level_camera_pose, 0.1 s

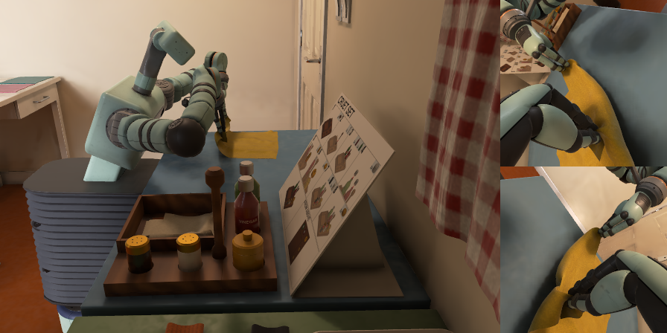R -103 397 1329, 18 98 1, 8 -2 100, 0, tips 14 33 105, 20 42 105, 4 38 106. L -105 398 1511, 17 99 0, -9 2 100, 0, tips 14 -31 105, 17 -39 105, 6 -40 106. Base. Camera 482, -1 37 93, 100 2 0
R474599582518598501508498600000t500500500i500500500m500500500 L474599628517599500491502600000t500500500i500500500m500500500 B500500500

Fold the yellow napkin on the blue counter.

R477600582518598500507499600000t499514496i497491496m500496498 L477600628516599500491501600000t502478490i499513494m497508496
